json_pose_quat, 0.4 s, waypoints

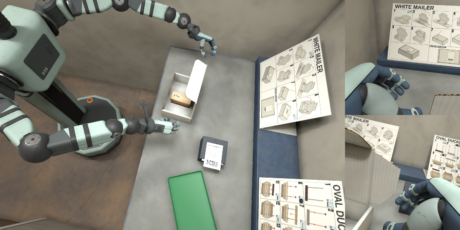R 700 -66 964, 28 60 -75, 96 -18 21, 30, tips 13 18 104, 18 61 106, 4 61 105, -11 61 102. L 783 326 991, 43 -64 -64, -83 -56 0, 33, tips 13 -17 104, 18 -62 105, 3 -62 105, -10 -62 102. Base. Camera 736 -357 1744, -5 38 -92, 96 26 5
{"right": {"position": [0.700, -0.066, 0.964], "rotation": [0.140, -0.697, -0.623, -0.325], "gripper": 0.030, "thumb": [0.013, 0.018, 0.104], "index": [0.018, 0.061, 0.106], "middle": [0.004, 0.061, 0.105], "ring": [-0.011, 0.061, 0.102]}, "left": {"position": [0.783, 0.326, 0.991], "rotation": [0.199, 0.798, -0.425, 0.377], "gripper": 0.033, "thumb": [0.013, -0.017, 0.104], "index": [0.018, -0.062, 0.105], "middle": [0.003, -0.062, 0.105], "ring": [-0.010, -0.062, 0.102]}, "base": [0.000, 0.000, 0.000]}

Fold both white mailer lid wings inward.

{"right": {"position": [0.724, -0.083, 0.979], "rotation": [0.181, -0.793, -0.444, -0.375], "gripper": 0.031, "index": [0.018, 0.062, 0.106]}, "left": {"position": [0.785, 0.326, 0.990], "rotation": [0.198, 0.799, -0.425, 0.378], "gripper": 0.032, "thumb": [0.013, -0.016, 0.104], "ring": [-0.010, -0.063, 0.102]}}
